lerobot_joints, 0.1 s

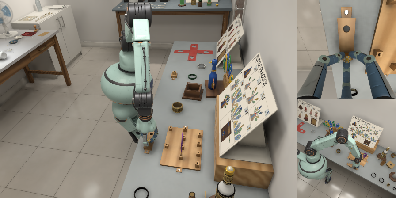R joints 68 44 106 14 28 -49, 158 -459 820, 0 0 -100, 86 -50 0, 13, tips 0 -13 147, 13 8 147, -13 7 147. Torso joints 286. Base. Camera 400 -1211 1650, -23 77 -59, 97 23 -8
{"j1.pos": 67.7, "j2.pos": 44.2, "j3.pos": 105.5, "j4.pos": 13.7, "j5.pos": 28.2, "j6.pos": -49.3, "grip.pos": 9, "thumb_x.pos": 0.0, "thumb_y.pos": -12.7, "thumb_z.pos": 147.3, "index_x.pos": 13.4, "index_y.pos": 7.6, "index_z.pos": 147.2, "middle_x.pos": -12.9, "middle_y.pos": 7.4, "middle_z.pos": 147.2, "t1.pos": 286.0, "forward.pos": 0.0, "left.pos": 0.0, "turn_left.pos": 0.0}

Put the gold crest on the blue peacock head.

{"j1.pos": 67.7, "j2.pos": 44.1, "j3.pos": 105.6, "j4.pos": 13.6, "j5.pos": 28.2, "j6.pos": -49.3, "grip.pos": 3, "thumb_x.pos": 0.0, "thumb_y.pos": 8.3, "thumb_z.pos": 133.3, "index_x.pos": -12.6, "index_y.pos": -7.4, "index_z.pos": 127.2, "middle_x.pos": 13.1, "middle_y.pos": -7.6, "middle_z.pos": 127.3, "t1.pos": 286.0, "forward.pos": 0.0, "left.pos": 0.0, "turn_left.pos": 0.0}
